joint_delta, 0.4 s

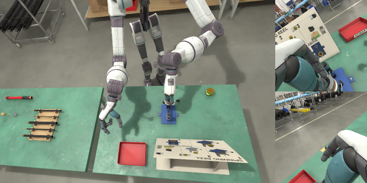R joints 38 17 13 102 -14 -78 84, 775 -546 206, 66 4 -75, 7 -100 0, 39, tips 22 17 153, 21 99 155, 8 54 93. L joints 72 16 -65 100 25 -77 48, 713 -160 180, 7 -6 -100, -92 37 -8, 4, tips 21 -47 153, 30 -69 155, 6 -73 154. Torso joints 508. Base. Camera 1130 -372 1098, -51 4 -86, 35 92 -16

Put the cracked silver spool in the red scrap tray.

R501500500500500500500501t500500500i500500500m501500500 L486416501463342284733496t501483494i499514495m500506498 B500500500
